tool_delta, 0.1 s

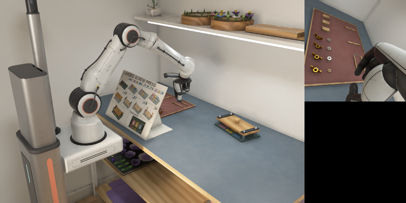R 149 703 1710, 0 100 2, -7 -2 100, 11, tips 25 43 154, 25 89 156, 9 62 105, -14 57 94, -30 56 85. Base. Camera 799, 0 38 92, 100 1 0

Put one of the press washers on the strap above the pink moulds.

R538540502499501483501t500499500i499501500m500500500r500500500l500500500 B500500500
